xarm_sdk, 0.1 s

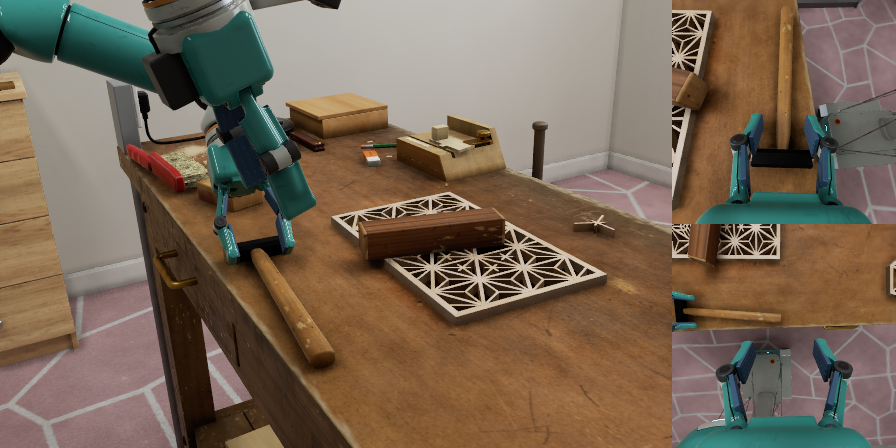R 573 -207 1042, 31 0 -95, 0 -100 0, 74. L 632 29 889, -8 -70 -71, -99 11 0, 54. Camera 403 -681 1209, 39 84 -37, 90 -44 -6
right.set_servo_cartesian([572.8, -207.1, 1041.8, 180.0, -17.9, 0.2])
right.set_gripper_position(651)
left.set_servo_cartesian([631.7, 29.3, 889.0, 179.7, -45.0, -96.0])
left.set_gripper_position(476)

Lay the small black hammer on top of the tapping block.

right.set_servo_cartesian([572.6, -207.1, 1041.9, 180.0, -17.9, 0.2])
left.set_servo_cartesian([631.8, 27.6, 880.6, 179.9, -45.0, -96.0])
